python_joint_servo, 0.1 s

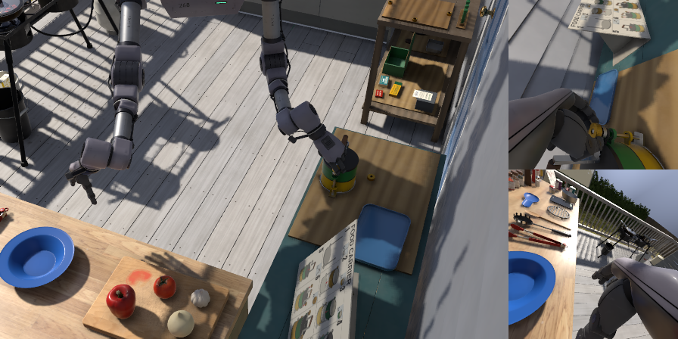R joints 53 6 33 -20 -109 142, 576 -420 261, 13 -3 -99, -84 -53 -9, 96, tips 15 -12 123, 26 105 124, 5 106 125, -16 106 122, -40 102 103. L joints 3 3 86 -35 -60 24, 478 395 151, -10 40 -91, -93 -35 -6, 20, tips 16 -32 124, 22 -68 125, 5 -67 125, -12 -41 58, -27 -38 54. Torso joints 708. Base. Camera 1771 -82 1500, -70 11 -71, 14 99 1
right.servo_j([0.921, 0.106, 0.581, -0.346, -1.896, 2.473])
right.gripper.move(0.096)
right.move_thumb(0.015, -0.012, 0.123)
right.move_index(0.026, 0.105, 0.124)
right.move_middle(0.005, 0.106, 0.125)
right.move_ring(-0.016, 0.106, 0.122)
right.move_little(-0.040, 0.102, 0.103)
left.servo_j([0.044, 0.051, 1.500, -0.613, -1.042, 0.421])
left.gripper.move(0.020)
left.move_thumb(0.016, -0.032, 0.124)
left.move_index(0.022, -0.068, 0.125)
left.move_middle(0.005, -0.067, 0.125)
left.move_ring(-0.012, -0.041, 0.058)
left.move_little(-0.027, -0.038, 0.054)
torso.move(0.708)
base.move(0.000, 0.000, 0.000)

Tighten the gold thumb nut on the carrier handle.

right.servo_j([0.922, 0.107, 0.581, -0.347, -1.895, 2.473])
left.servo_j([-0.073, 0.167, 1.658, -0.215, -0.848, -0.048])
left.gripper.move(0.005)
left.move_thumb(0.016, -0.042, 0.121)
left.move_index(0.022, -0.063, 0.124)
left.move_middle(0.005, -0.060, 0.123)
left.move_ring(-0.011, -0.041, 0.057)
left.move_little(-0.027, -0.039, 0.052)
